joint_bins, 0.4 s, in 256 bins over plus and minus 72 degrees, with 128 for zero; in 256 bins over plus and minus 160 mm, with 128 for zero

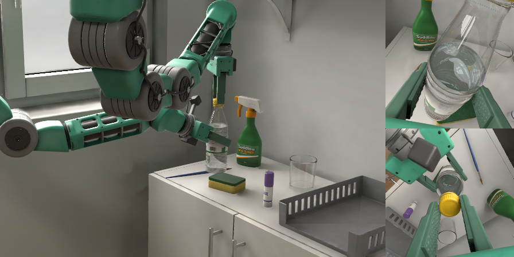R joints -13 37 34 44 113 156 -14, 603 -98 251, 0 0 -100, 65 76 0, 30. L joints -34 2 26 72 145 46 14, 615 -102 137, 86 -27 -44, -30 -95 0, 60. Torso joints 402. Base. Camera -908 -1090 666, 78 56 -26, 59 -81 2

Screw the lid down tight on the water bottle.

128 133 113 140 119 138 190 43 128 128 128 128 128 128 128 126 128 128 128 128
